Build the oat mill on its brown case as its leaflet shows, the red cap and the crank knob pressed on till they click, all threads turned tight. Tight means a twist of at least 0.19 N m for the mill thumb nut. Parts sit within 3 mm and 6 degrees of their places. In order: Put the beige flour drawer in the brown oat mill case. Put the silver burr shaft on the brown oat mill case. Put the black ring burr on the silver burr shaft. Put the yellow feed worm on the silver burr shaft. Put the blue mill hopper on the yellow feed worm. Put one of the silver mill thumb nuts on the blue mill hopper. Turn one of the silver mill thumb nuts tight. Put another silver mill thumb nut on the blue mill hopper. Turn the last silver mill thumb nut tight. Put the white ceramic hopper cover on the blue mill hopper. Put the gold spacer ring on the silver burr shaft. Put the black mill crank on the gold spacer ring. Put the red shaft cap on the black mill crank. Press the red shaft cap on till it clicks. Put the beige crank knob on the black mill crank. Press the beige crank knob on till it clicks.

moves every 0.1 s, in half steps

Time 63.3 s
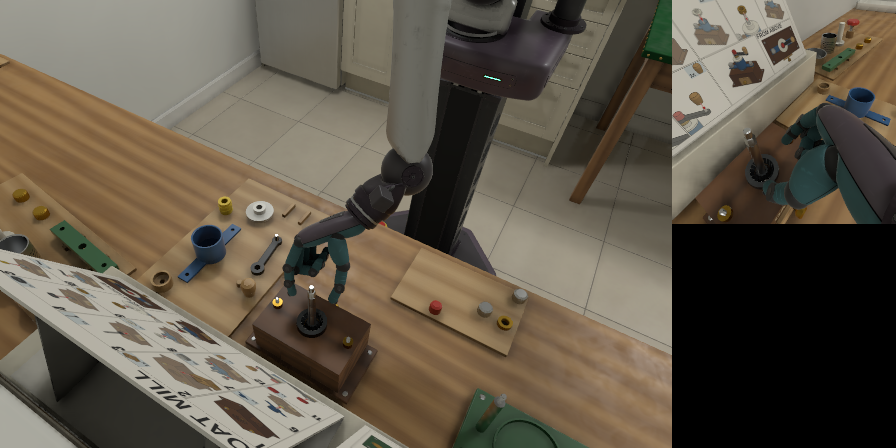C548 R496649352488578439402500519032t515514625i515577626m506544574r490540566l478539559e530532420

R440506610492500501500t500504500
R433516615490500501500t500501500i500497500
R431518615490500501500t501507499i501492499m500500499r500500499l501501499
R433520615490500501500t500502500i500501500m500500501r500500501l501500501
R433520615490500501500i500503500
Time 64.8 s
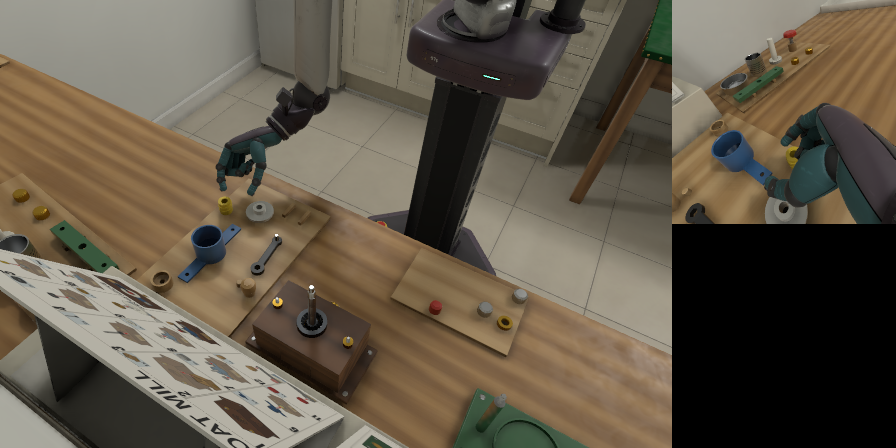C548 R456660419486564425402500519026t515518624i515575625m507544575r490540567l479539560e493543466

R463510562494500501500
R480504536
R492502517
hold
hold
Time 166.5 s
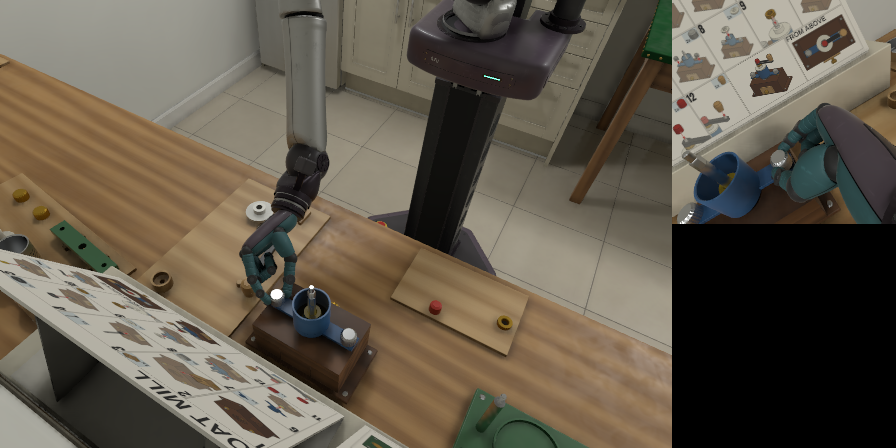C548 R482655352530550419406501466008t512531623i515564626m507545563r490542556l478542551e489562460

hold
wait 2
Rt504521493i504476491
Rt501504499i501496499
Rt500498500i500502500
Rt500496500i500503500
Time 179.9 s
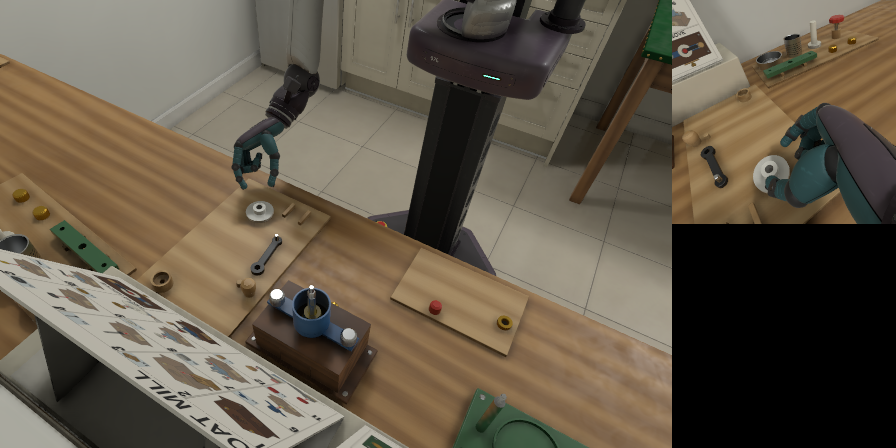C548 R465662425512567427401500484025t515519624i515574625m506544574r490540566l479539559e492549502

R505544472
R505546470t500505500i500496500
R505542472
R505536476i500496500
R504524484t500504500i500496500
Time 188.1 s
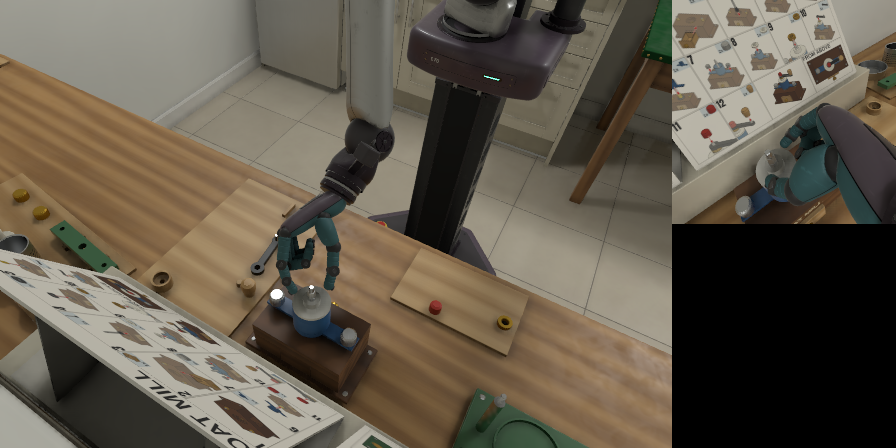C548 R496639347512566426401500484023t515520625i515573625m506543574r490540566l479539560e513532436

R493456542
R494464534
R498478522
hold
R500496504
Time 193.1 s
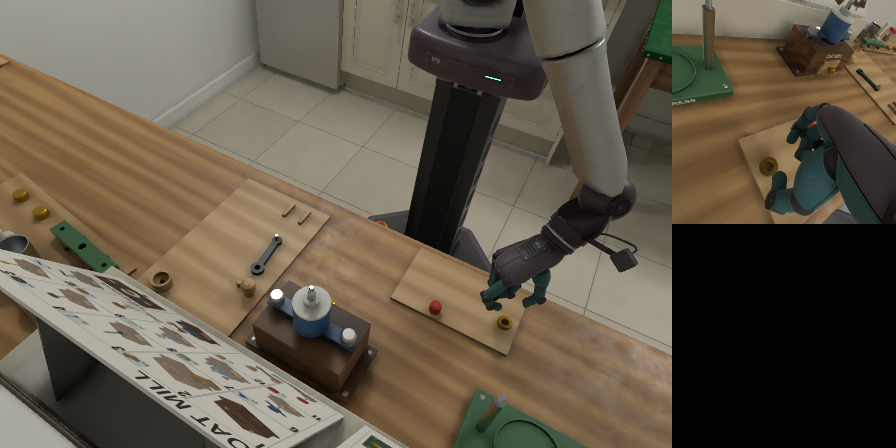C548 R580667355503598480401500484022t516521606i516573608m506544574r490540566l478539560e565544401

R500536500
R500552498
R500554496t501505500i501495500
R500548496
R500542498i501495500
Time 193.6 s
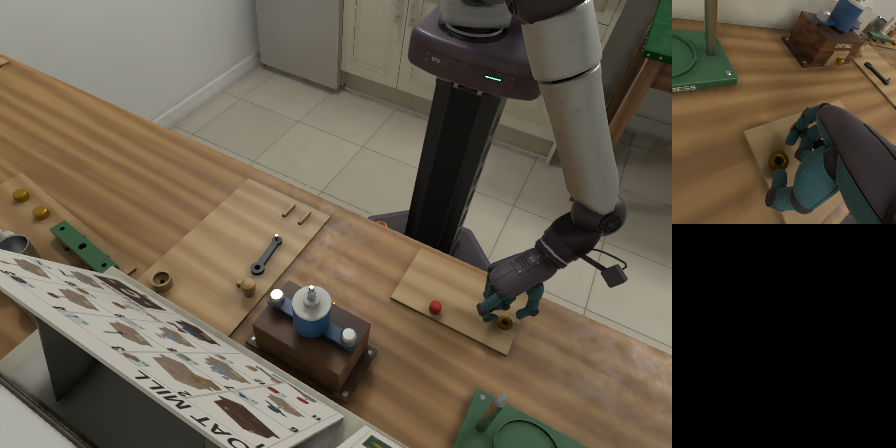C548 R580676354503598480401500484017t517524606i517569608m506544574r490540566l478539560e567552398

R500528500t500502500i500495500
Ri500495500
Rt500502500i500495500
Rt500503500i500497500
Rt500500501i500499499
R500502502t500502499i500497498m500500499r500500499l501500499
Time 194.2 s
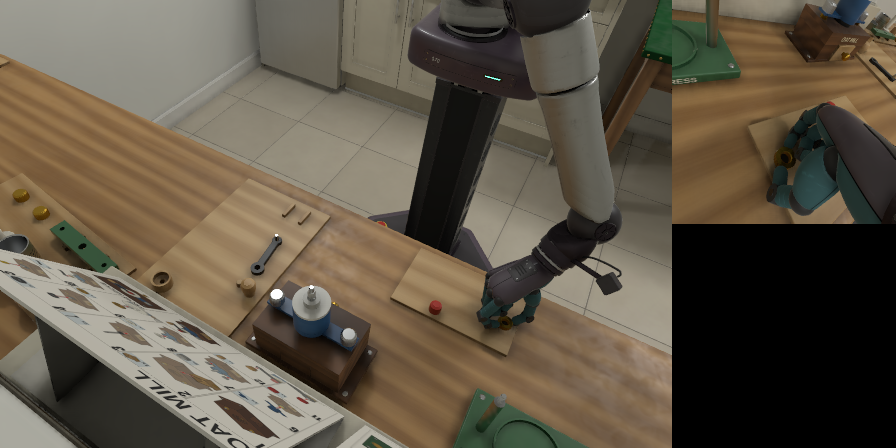C548 R580679354503598479401500484013t517526606i517565608m506544574r490540566l478539560e567555397

Rt500504498i501495497m500500497r500500497l501500497
Rt500505499i501494498
R498494502i501493498m500500497r500500497l501500497
R498480502m500500497r500500497l501500497
R492462501t501505498m500500497r500500497
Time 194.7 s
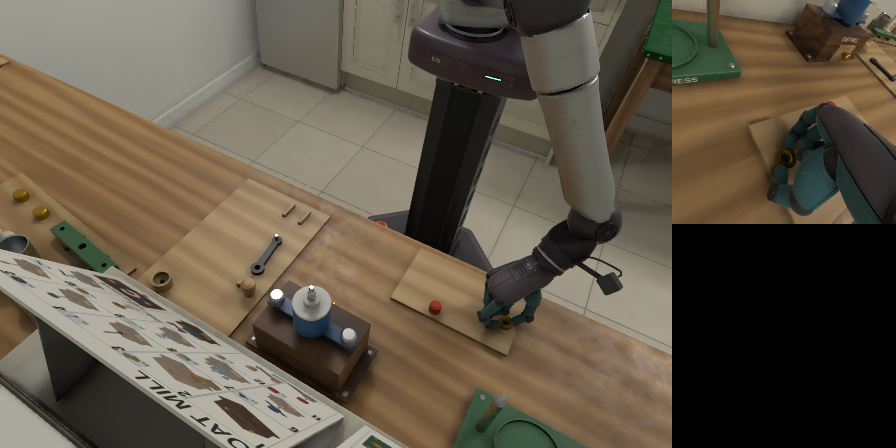C548 R581679354504598480401500484011t517528607i518564608m506544570r490540562l479539556e567554398

R480440500m500500497r500500497l500500498
R456426499m500500497r500500497l500500498
R426420496t500503498i501495498m500500497l500501498
R400418493t499501499i500497499m500500497r500501498
R386416489m500501499r500502499l500501500
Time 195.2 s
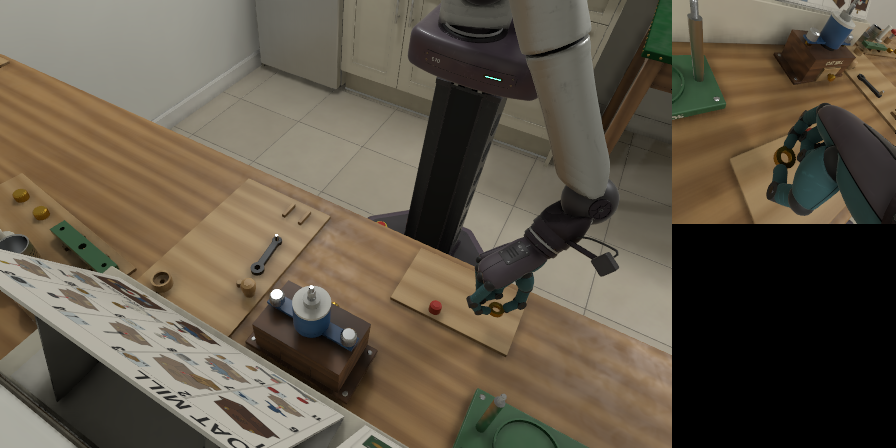C548 R573667353503598479401500484011t518528607i518564608m506544566r490540559l479540553e559542403

R382416489r499502500
R382416491i501496498m500500501
R382416491
R382416491
R381416489
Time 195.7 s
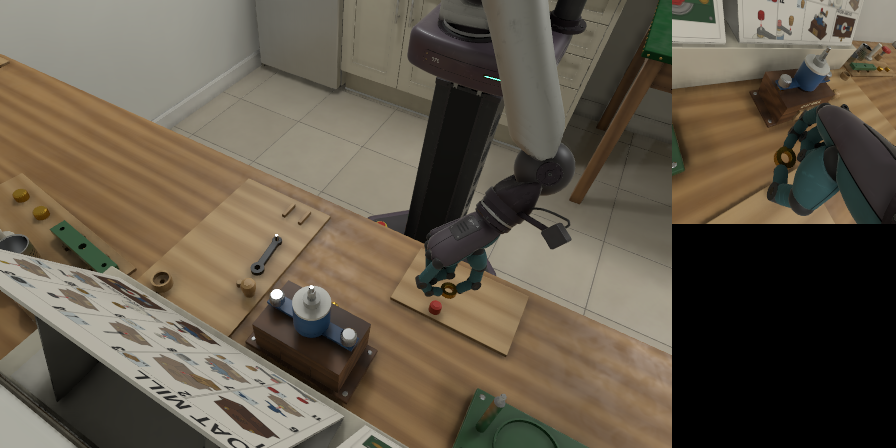C548 R549650351503598480401500484011t517528606i518564608m506544566r490542558l479540553e546528415

R381416489t500502499
R379422489
R374430490
R368448489m500501499
R362466489i501495498r500500499l500501499
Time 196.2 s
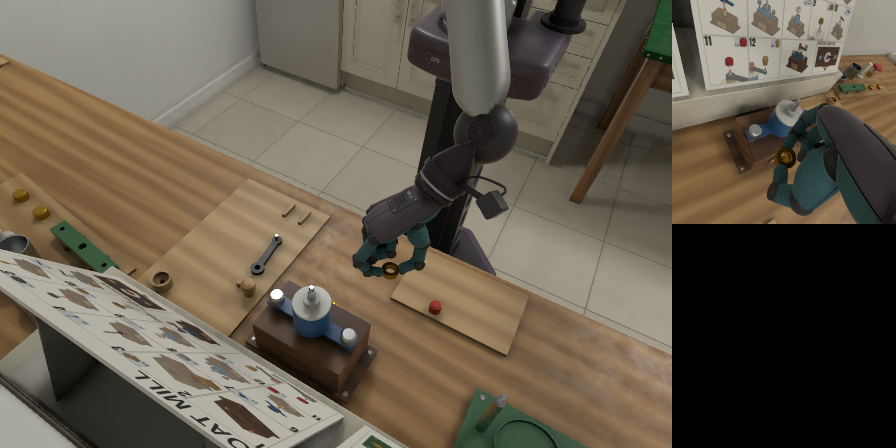C548 R522634348504598480401500484011t517528607i518565608m506544566r490542558l479540553e536520426

R362486489
R364504489t500502498m500500499r500501499
R381514489
R406516494t500503498r500501499
R438512497m500500499l500500499
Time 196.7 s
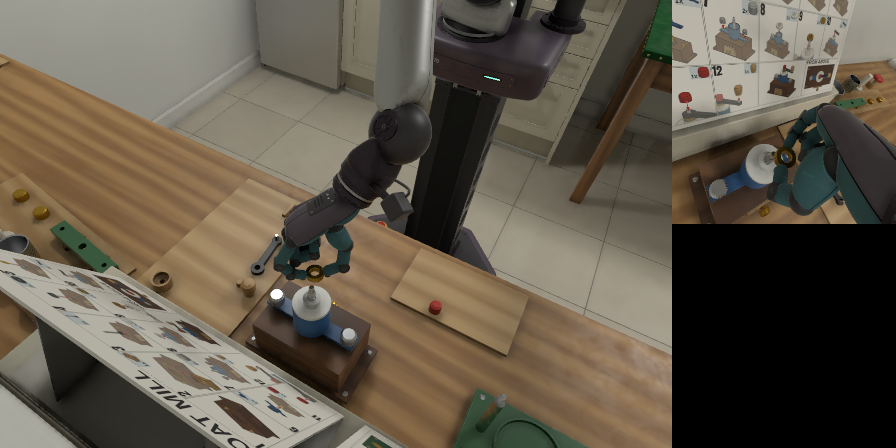C548 R496634345504598480401500484011t517528606i518565608m506545564r490543557l478541552e526525429

R468506500i501494497r500500499
hold
Rm500500499
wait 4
R502498502
hold
hold
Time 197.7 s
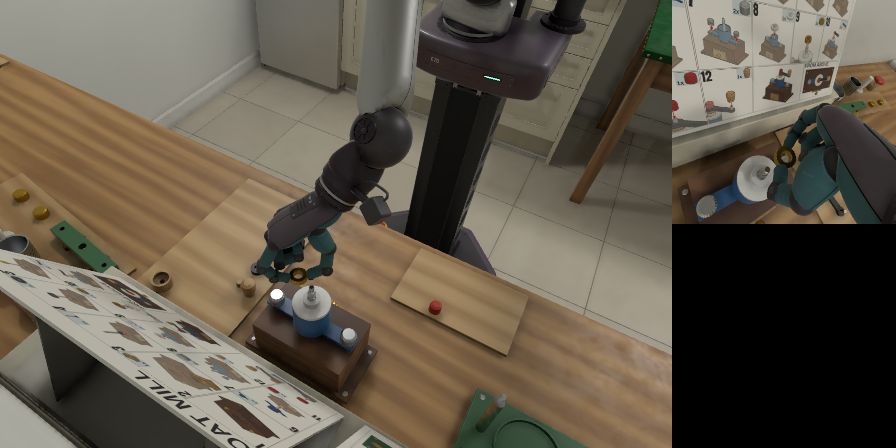C548 R492635345503598480401500484011t517528606i518565608m506545563r490543556l478541551e524527429

R517500496504500500500
R527502489506500501500
R532508487506500501500
R523514490
R512520497502500500500
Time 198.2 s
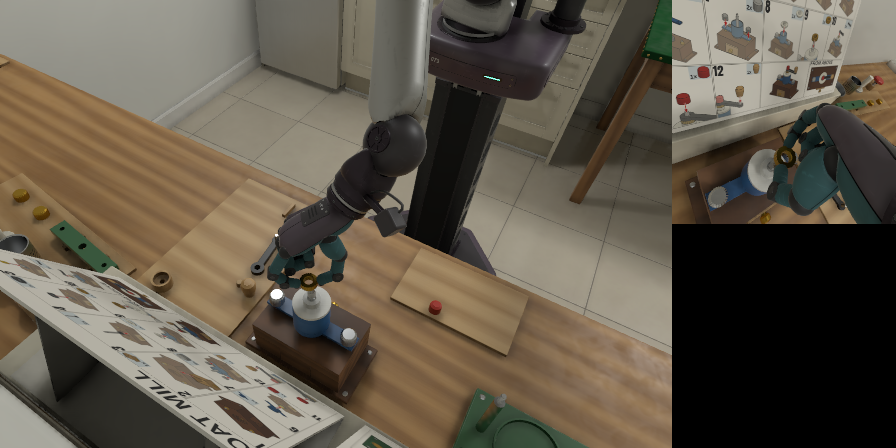C548 R496636343503598483401500484011t518528606i518565608m506545563r490543556l478541551e526528427

R506524501
R502526502
R500526502
R500524502
R500522502i500495498
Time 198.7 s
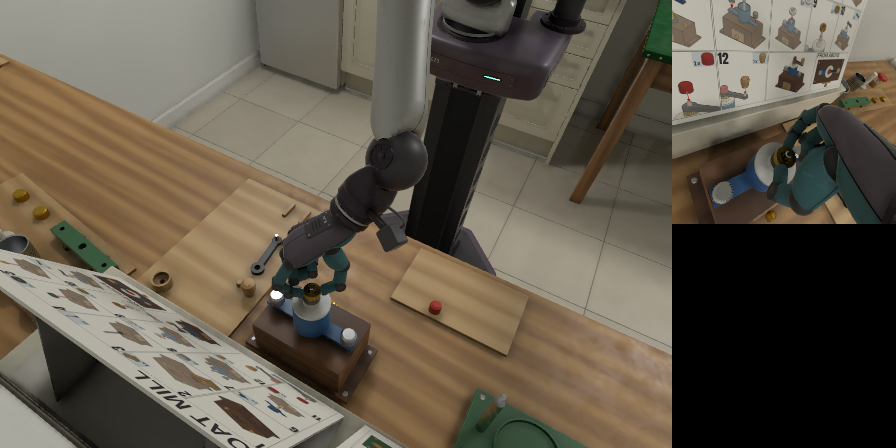C548 R496641343503599483401500484011t518528606i518565608m506545563r490543556l478541551e525531424

R500516502t500501500i500498500
Rt500499500i500501500
Rt499496501i500503500
Rt499494500i500505499
Rt499493500i499507499m500499505r500499502l500499501
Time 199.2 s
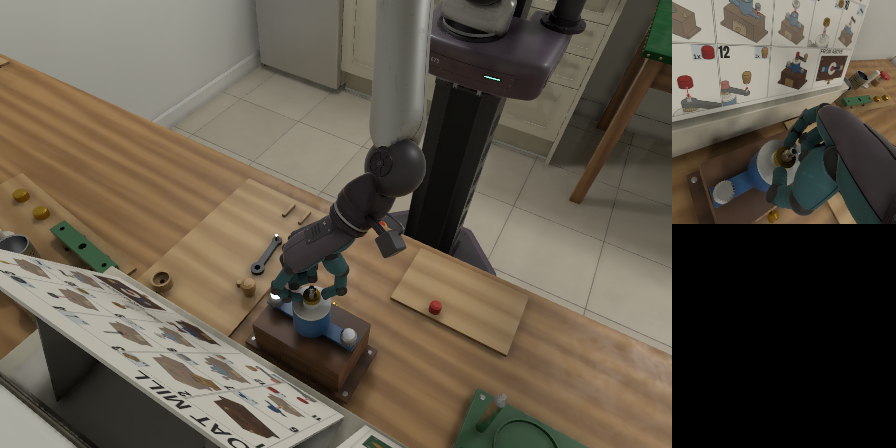C548 R496644343503598483401500484015t517526607i518567608m506545563r490543556l478541551e525532423

Rt500497499i499505499m500498507r500498506l501498505
Ri499502500m500498508r500500505l501499504
Rm500500506r500499503
Rm500501504r500500502l500500502
Rm500501503r500500502
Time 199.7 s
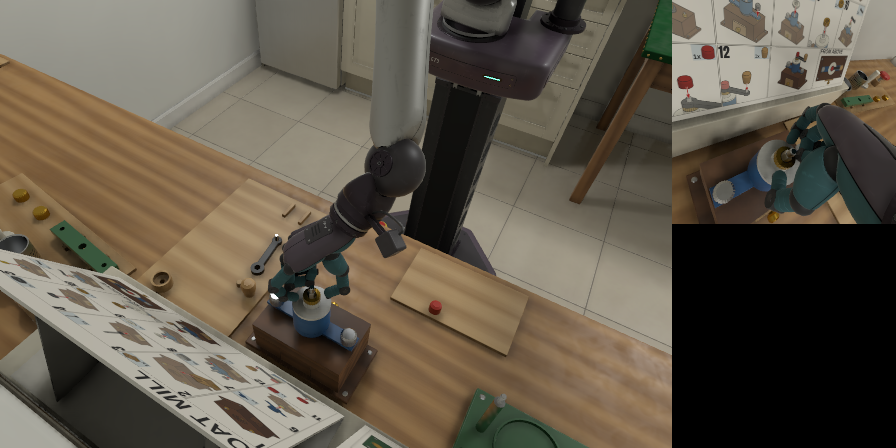C548 R496644343503598483401500484021t517521606i517572608m506543573r490541562l478540556e525532423

Rr500500502
Rr500500502l501500502
Rr500500502
Rr500500502
Rr500499501l500500501
Rr500499501
R500488504
R499470508
R494456517502504500500t500501500i500499500
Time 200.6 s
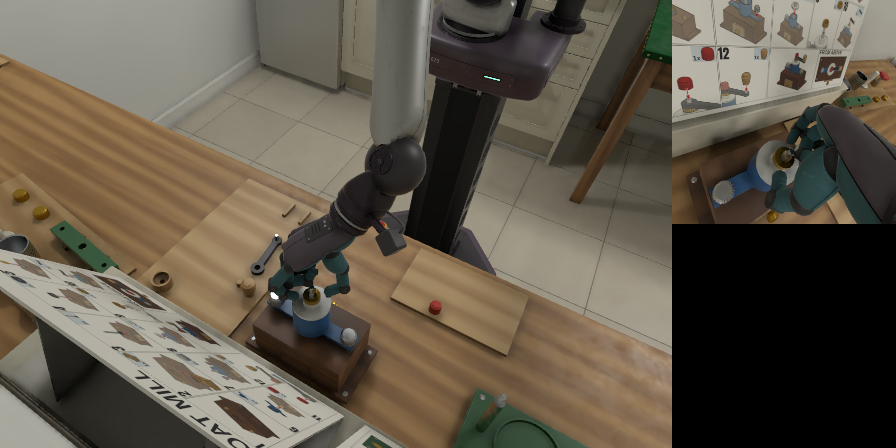C548 R496642343503598483401500484021t517521606i517572608m506544574r490540566l478540559e525531424

R486452535502508500500t500504499i501496499m500500498r500500499l501500499
R476474554504516498500t500501500i500499500m499500500r500500499l500500501
R464512574508524499500t500503500i500497500m500500499l501500500
R456546586510532499500t500499500i500500501m500500501r500500501l500500501
R451566593510536499500t500502500i500497499m501500500r500500499l500500499
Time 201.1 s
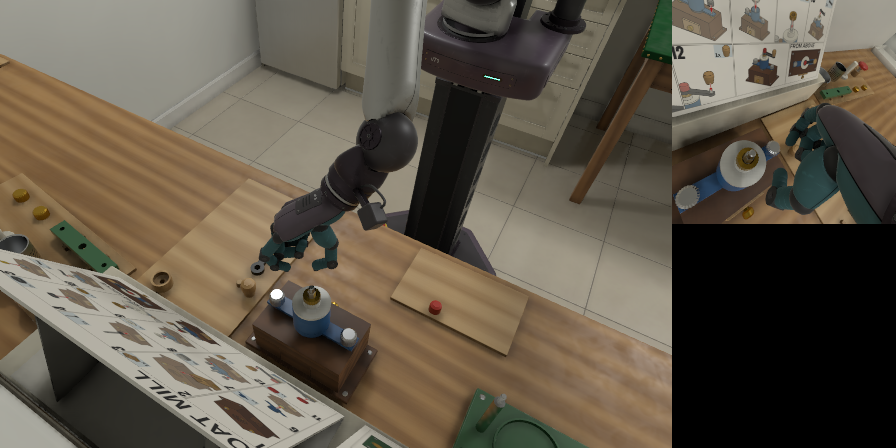C548 R492638352502599486400501493017t517524606i517569607m506544573r490540565l479540559e524527428

R449572595510536499500t500499500i500499500m500500501r500500501l500499500
R449572597510536499500t500502500i500497499m500500499r500500499l500500499
R451572597512536499500t500500501i500499500m500500501r500500501l500500501
R449570597512538499500t500503499i500497499m500500499r500500499l500500499
R452568591510536499500t500501500i500501500m500500501r500500501l500500501
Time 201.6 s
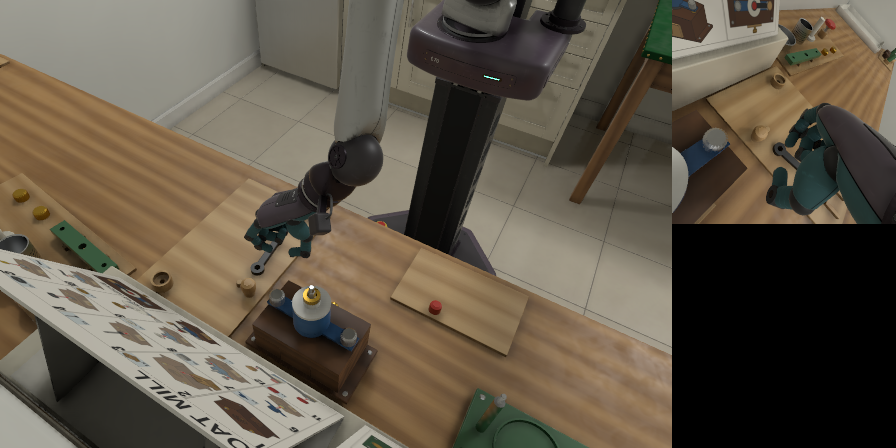C548 R481655373500600494402501522014t517525606i517567607m506543574r490540566l478539559e519534428

R454566589510534499500i500501501
R459558578508530499500
R469546561506524499500
R479528540504516498500
R490514521
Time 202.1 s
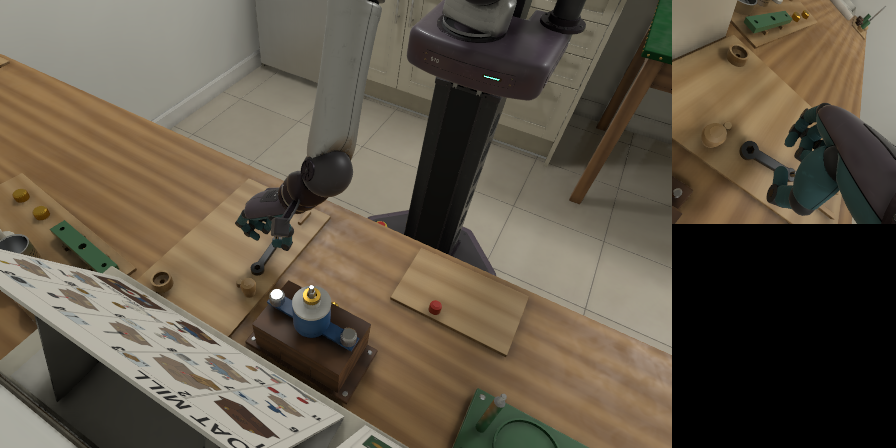C548 R473666388500600499409501541014t517526606i517568608m506543574r490540566l478539560e513542428

hold
hold
hold
R500518504500498500500
R500538504
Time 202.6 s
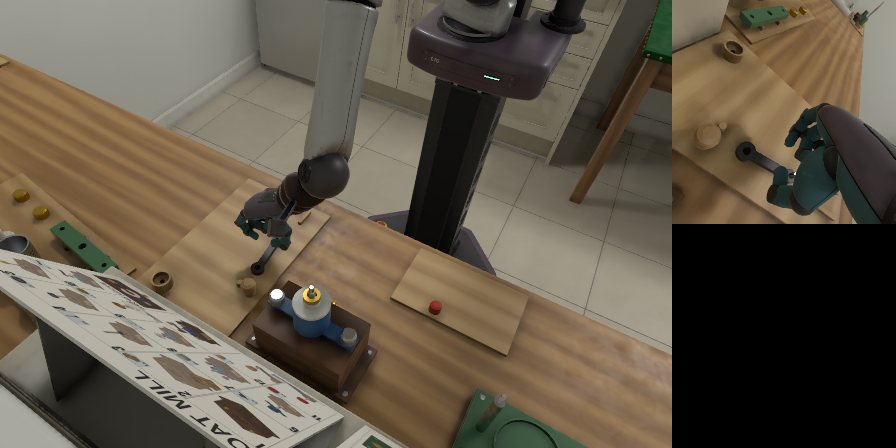C548 R473668389500600500409500542014t517526606i517568608m506543574r490540566l478539560e513543428

R499552506500496500500
R502554504t501505500i501495500
R502550504
R502544502i500495500
R500530502i500495500
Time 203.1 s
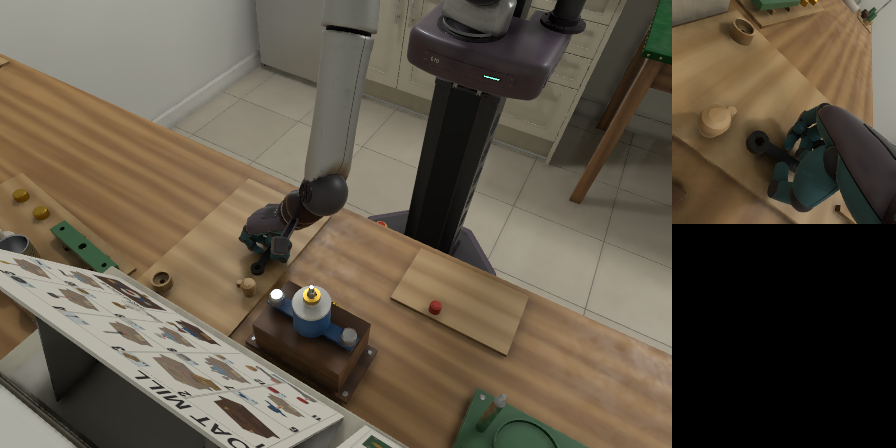C548 R473679389501600500409501540007t518531606i518563608m506543574r490540566l478539560e511551425

Rt500501500i500495500
Rt500502500i501495500
Rt500503500i501495500
Rt500501500
Rt500502499i500497499
Rt501507496i501493496m500500497r500500497l501500498
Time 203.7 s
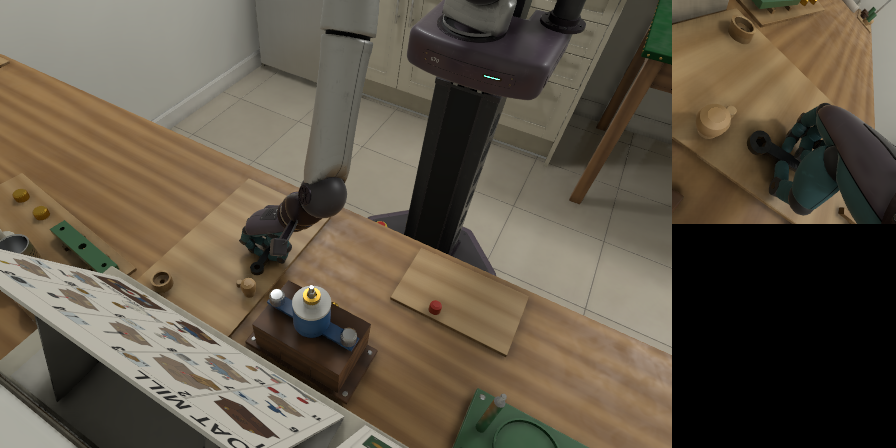C548 R472679390500600500409500541004t518532606i518559608m506543574r490540566l478539560e511552425

Rt501512494i502488493
R506496501t501512494m500500497r500500497l501501497
R506484501t501513494i503486493m500500497r500500497l501500497
R504464500500498500500m500500497r500500497l501500498
R502442498500496500500i503486492m500500497r500500497l500500498
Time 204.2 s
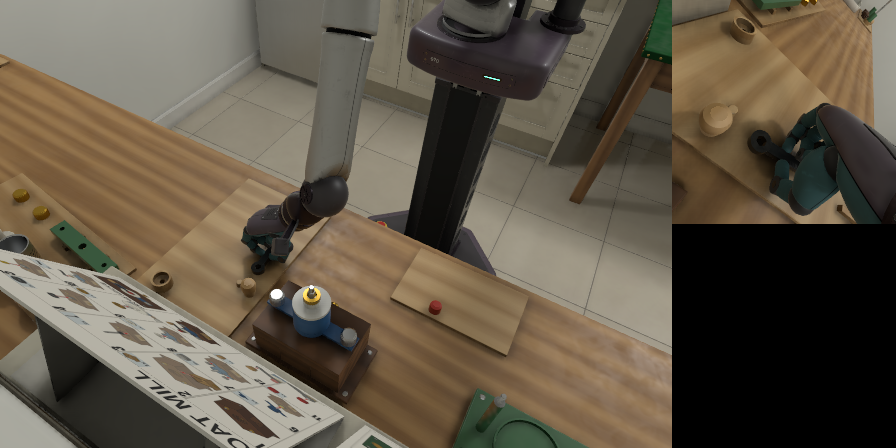C548 R473678389500600500408500540002t518533606i518558608m506544569r490540562l479540556e512550425

R504424486500484500500t501514493m500500497r500500497l500500498
R510410465500464500500
R516402443500442502500m500500497r500501497l500501498
R522396430500428502500
R524394424500422502500
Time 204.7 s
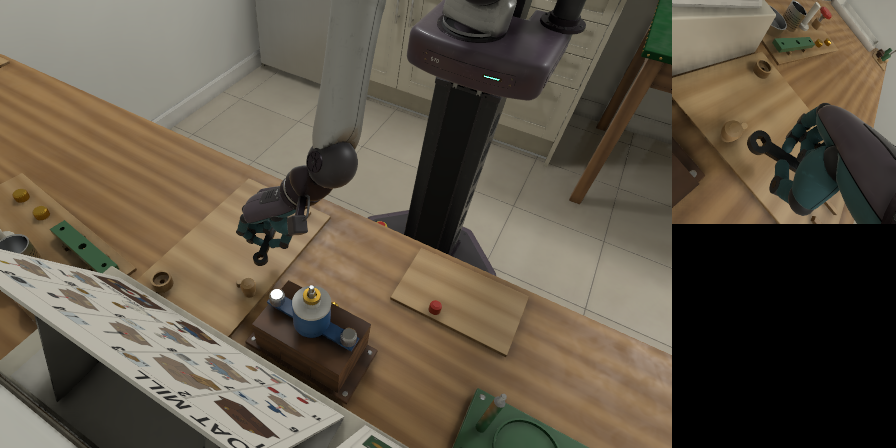C548 R474662383500600500402500520002t518533606i518558608m506544565r490540558l479540553e515536430

R525392422500422502500m500501498r499501499l500501498
R525392420500420504500
R523394420498420504500
R523404418498420502500m500501499r500502499
R525422416498420502500
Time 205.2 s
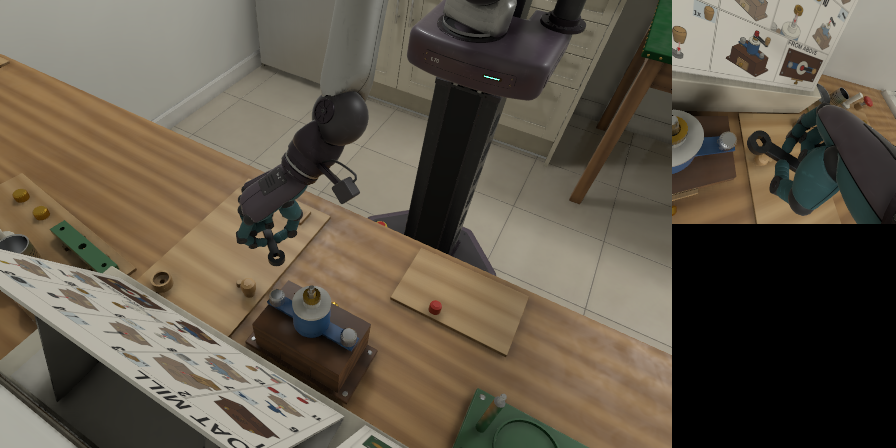C548 R479639365498600499409498459003t518533606i518558608m506545563r490542556l478542551e519523438

R526448412498422502500
R526476408498424502500
R523496416498434502500
R520510430498448502500
R513510453498466500500
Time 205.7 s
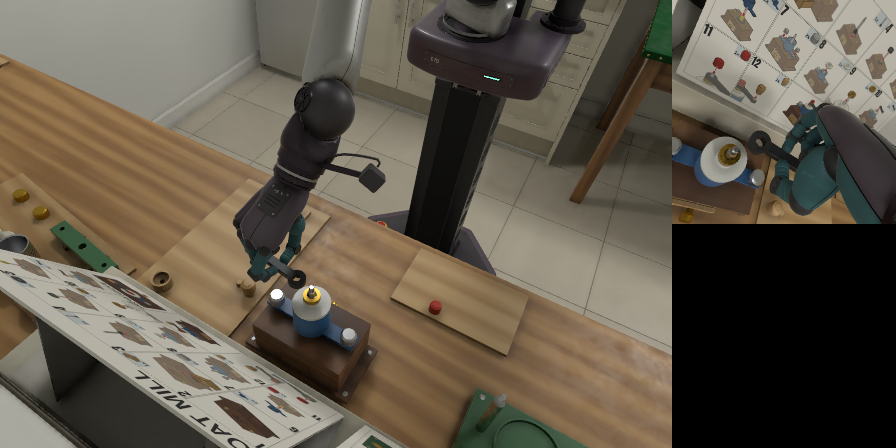C548 R484633347498600498440497420003t518533606i518558608m506545563r490543556l478542551e513528441

R509508477498482500500
R503502492498492500500
hold
hold
hold
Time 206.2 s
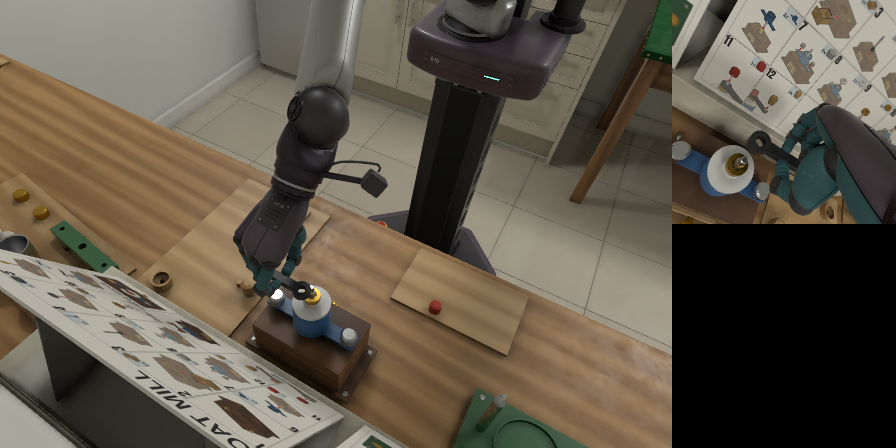C548 R485635344498600496447496416003t518533606i518558608m506545563r490543556l478542551e510531441

R511502513498500498500
R519504524498500496500
R523510529
R518514522498500496500
R511520513500500498500
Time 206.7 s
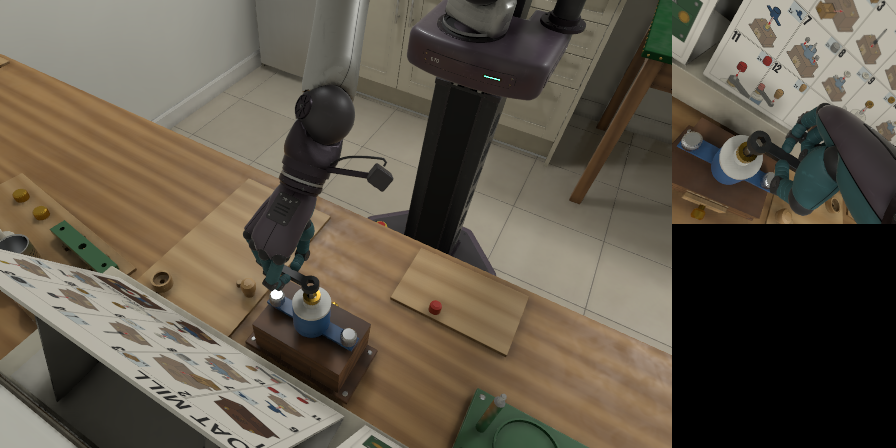C548 R488636347500600496446496416003t518534606i518558608m506545563r490543556l478542551e512529442

R505522507502500500500
R504520504505500507500
R502516502509500513500
R502510502510500517500
R502506500508500515500
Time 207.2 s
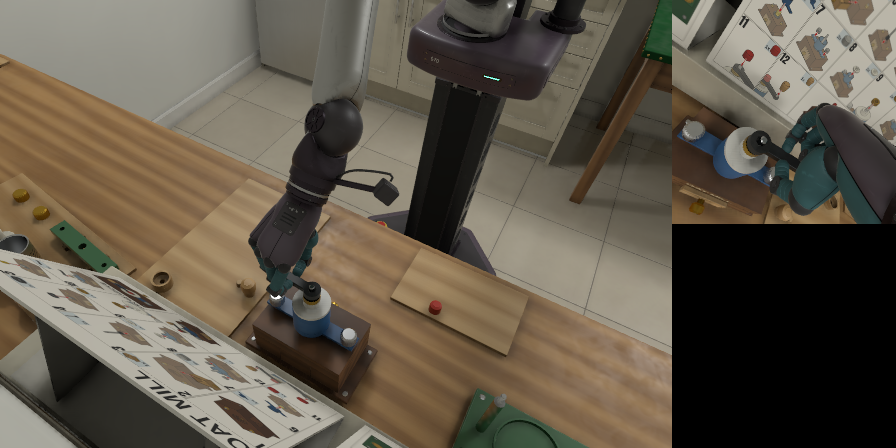C548 R488640348494600500447497415003t518534606i518558608m506545563r490543556l478542551e514529438

R502502500505500511500
hold
hold
hold
hold
R500504504493498489500
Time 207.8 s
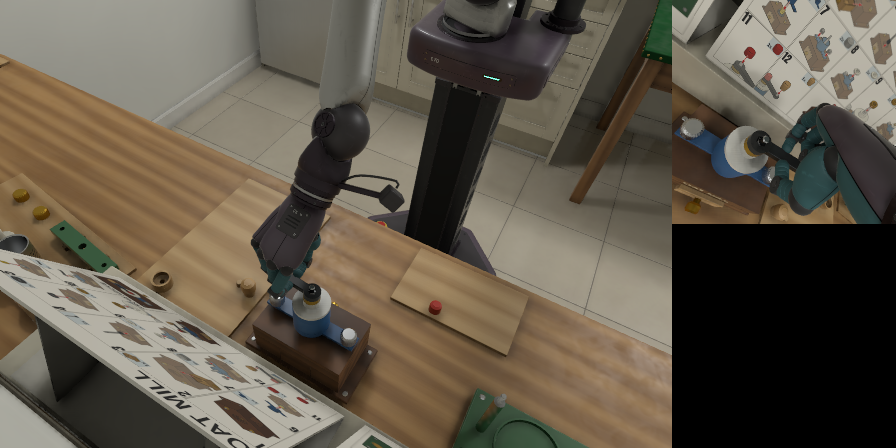C548 R488641348491600502447497415003t518534606i518558608m506545563r490543556l478542551e516529435

R498508502488496479500t501510495i502489494
R496508504488496479500t501504498i501496498
R498502502t500499500i500501500
Rt500496501i500503500
Rt499494501i499505500
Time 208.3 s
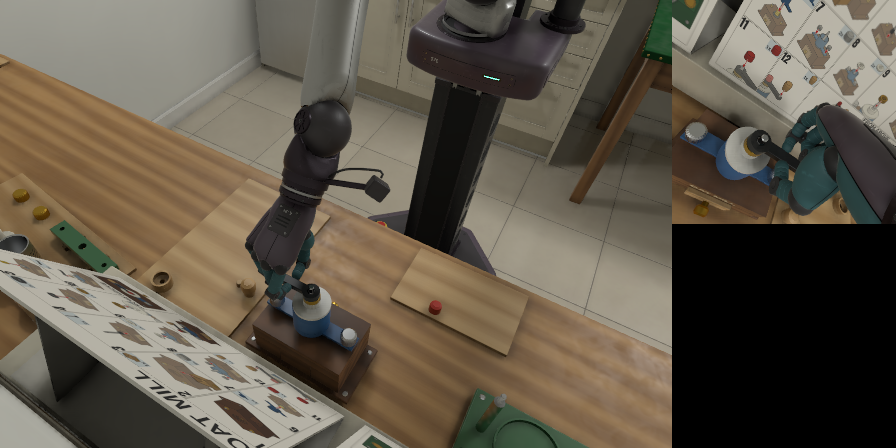C548 R488642347501600496448497415004t518533607i518559609m506545563r490543556l478542551e511531439

Rt499491501i499509499m500499505r500498503l500499504
Rt499497499i499507499m500498507r500497504l500499503
Rt500500499i500503499m500498507r500499505l501498505
Rm500500506r500499503l500500503
Rm500500505l500500503
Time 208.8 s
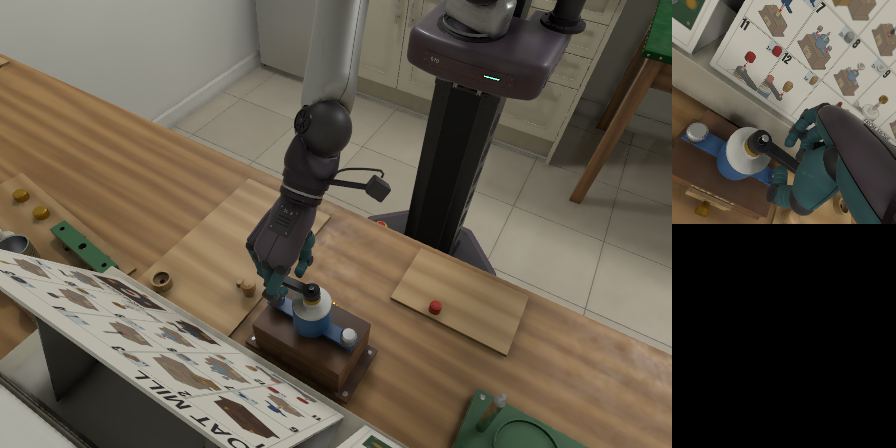C548 R488642347501600496448497414013t517527607i517567607m506543571r490541561l478540556e511531439

Rr500500502l500500503
Rr500500502l500500502
Rr500500502l501500501
Rr500500502l501500501
Rr500500502
Rr500500502l500499501
hold
R500488502
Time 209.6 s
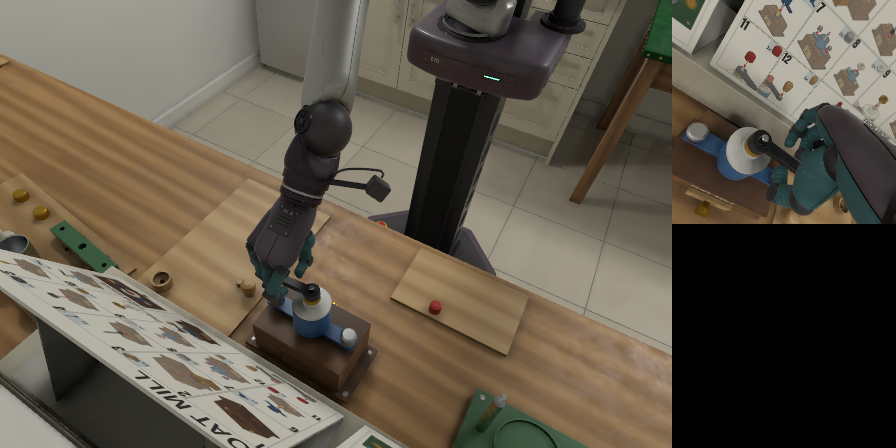C548 R488642347501600496448497414013t517527606i518567607m506543574r490540566l479539559e511531439

R500470504
R511454507498502498500t499494500i499506500
R533448514494506495500
R564460521491512489500i499504500
R591486528490518485500e542452501
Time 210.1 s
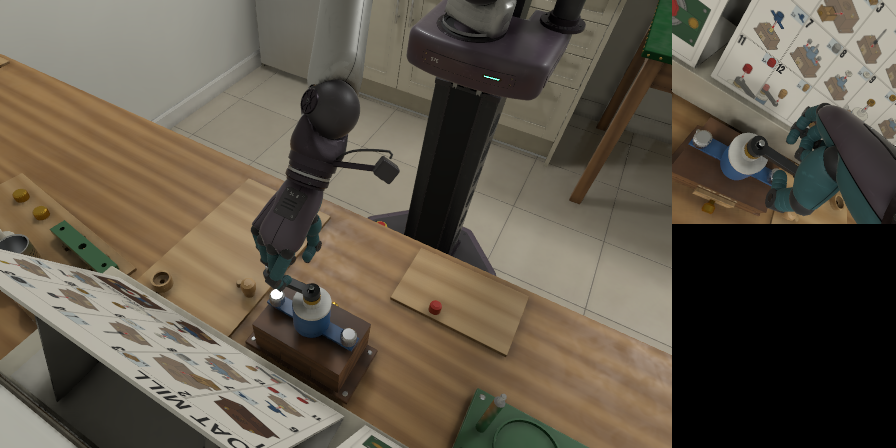C548 R492634349503600494446496416021t516522606i517572607m506543574r490540566l478539560e514525443

R609510534488522481500e526472501
R615528537488524481500
R617540537486526478500
R615548535484528480500
R611558534482528480500
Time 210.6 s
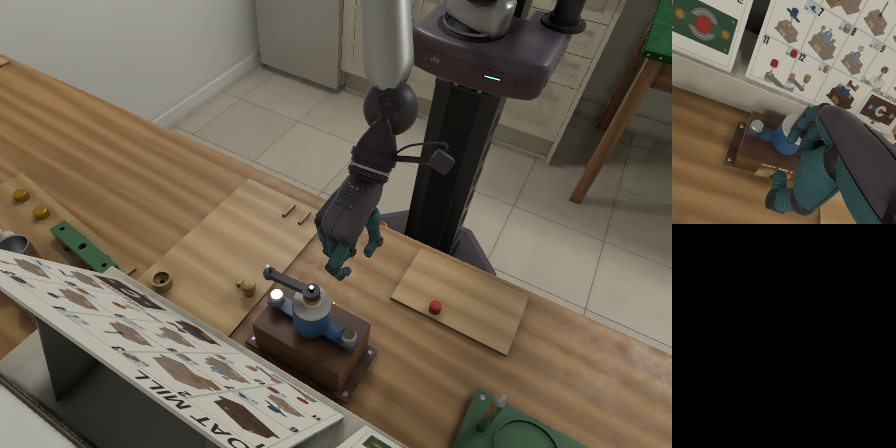C548 R513639354513598485434498425021t516521606i517572607m506543574r490540566l478539560e513525444

R607568532480526480500e430600494
R603576530480526480500e434620483
R597582529478526481500
R595582529480526484500
R591582528480524484500
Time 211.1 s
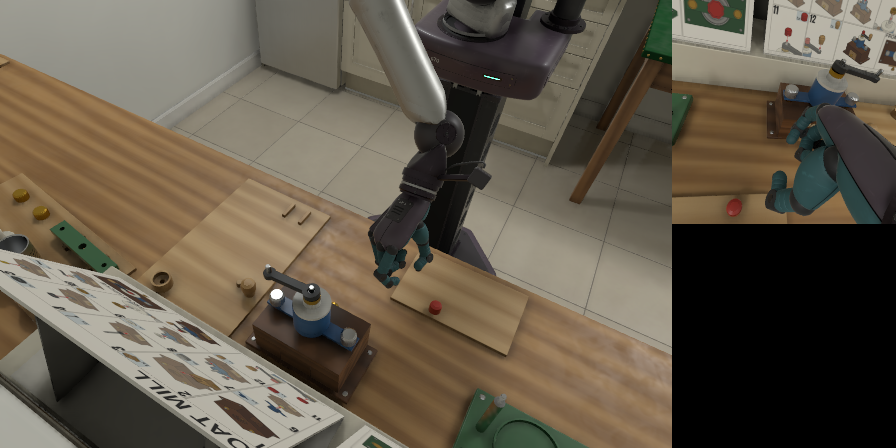C548 R534653360521593469420498439021t516521606i517572607m506543574r490540566l478539560e501548440

R580572525483522486500
R562558521487518489500
R543540515491512491500
hold
hold
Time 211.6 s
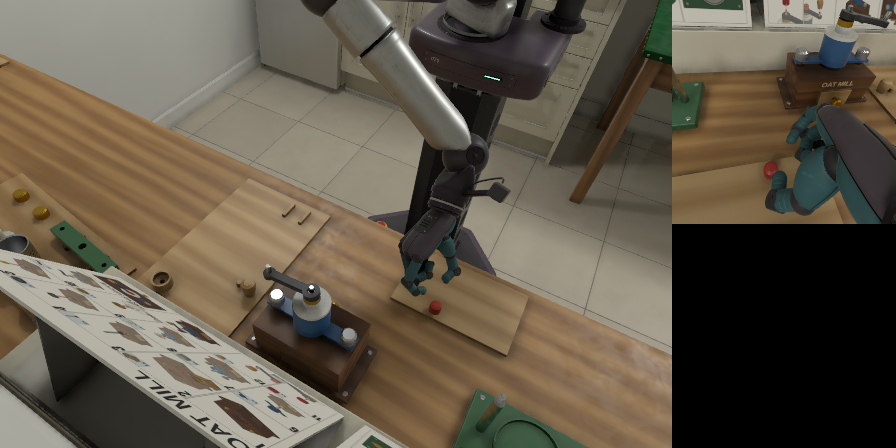C548 R549666363525587456413500451021t516521606i517572607m506543574r490540566l478539560e500567434

hold
hold
R504518498
R507536493e506536487
R509550489e510552481
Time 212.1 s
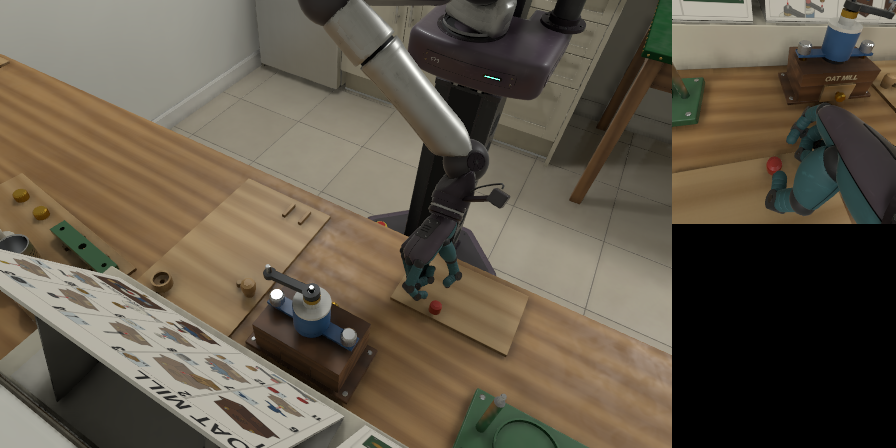C548 R550670363525586456413500451021t516521606i517572607m506543574r490540566l478539560e500570433

R509552487t501505500i501495500e512550479
R507546489e512544481
R507540491i501495500
R505526494t500502500i500495500
Ri500495500
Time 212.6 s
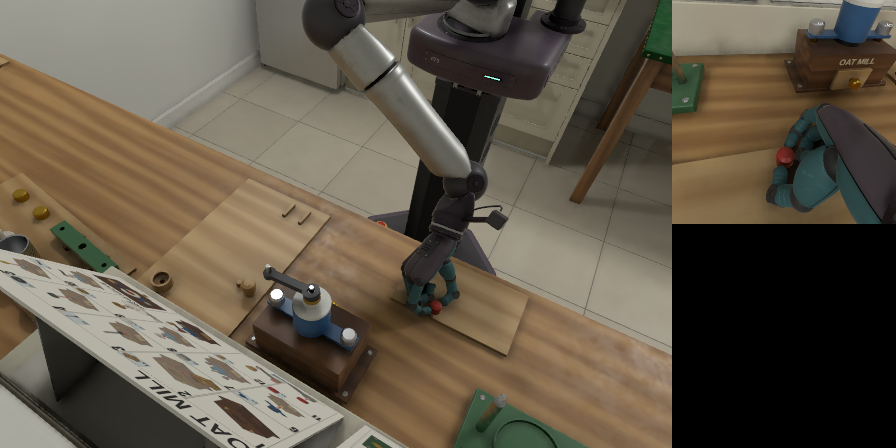C548 R551679360525586456413500451013t517526607i517565608m506543574r490540566l478539560e502578430

Rt500502500i500495500
Rt500503500i500495500
Rt500504500i500495500
Rt500501499i500499499
Rt501504497i501496497m500500498r500500498l501500498
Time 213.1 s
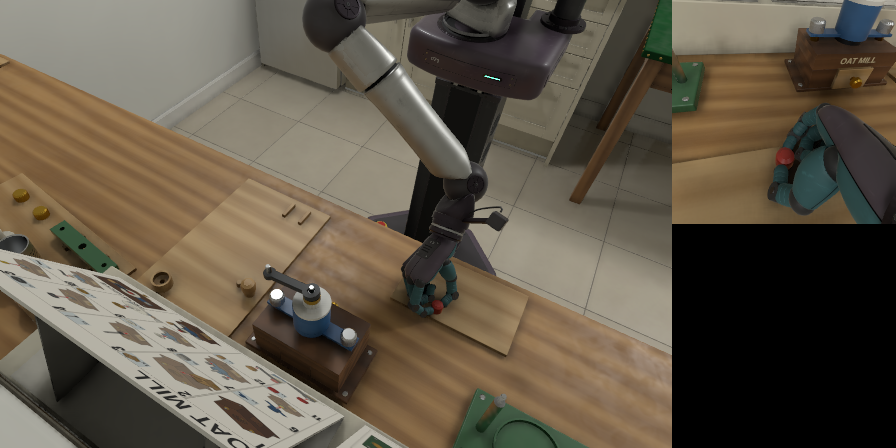C548 R551679360525586456413500451009t517528607i518562608m506543574r490540566l478539560e502579429

Rt501508496i501493495m500500497r500500497
Rt501508497i502492496m500500497l501501497
Rt500508497i502489496m500500497r500500497
R500492500m500500497r500500497l501500498
R500480500t500508496m500500497r500500497l500500498
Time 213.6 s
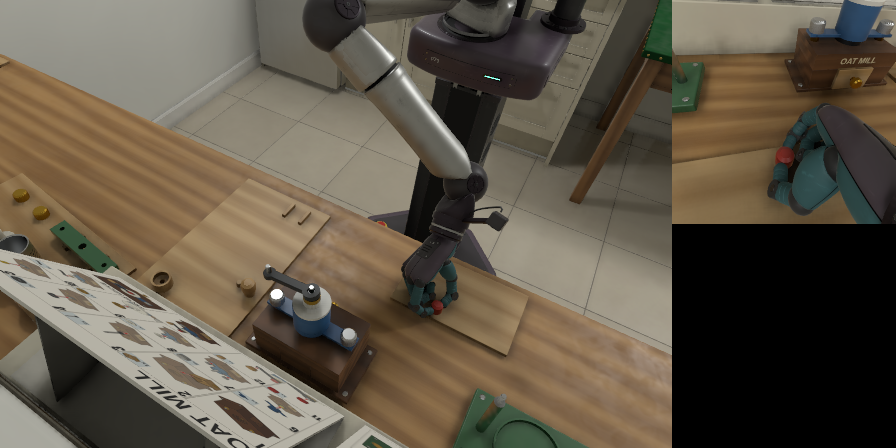C548 R551678360525586456413500451008t518530607i518562608m507543569r490540561l479540556e502578429

R496460500m500500497r500500497l500500498
R488442499500502500500
R466424494500504500500i502490494m500500497r500501497l500501498e485436529
R443412488500506500500e481420540
R421402483500508500500e478408556
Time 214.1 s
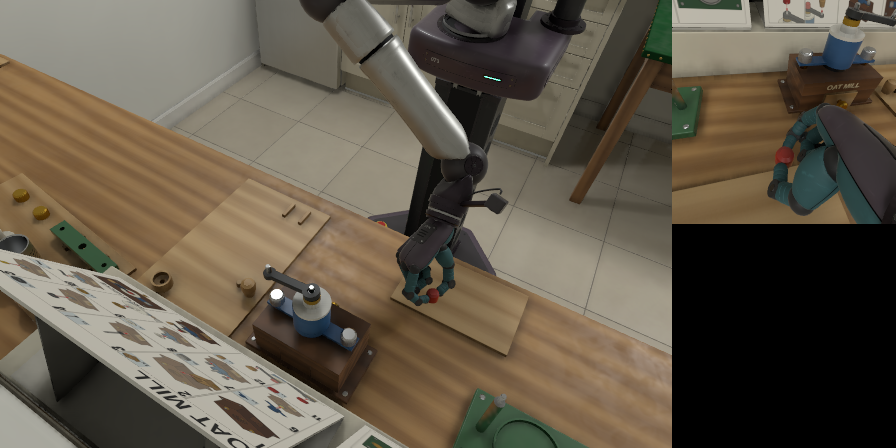C548 R545665358524587456412500453008t518530607i518562608m507543565r490541557l479541553e500568433

R410398480500508500500m500501498r499501499l500501498e486400557
R406398480500508500500e489400563
R406396478500508500500e497402560
R406398478500508500500m500501499r500501499
R404398477500510500500
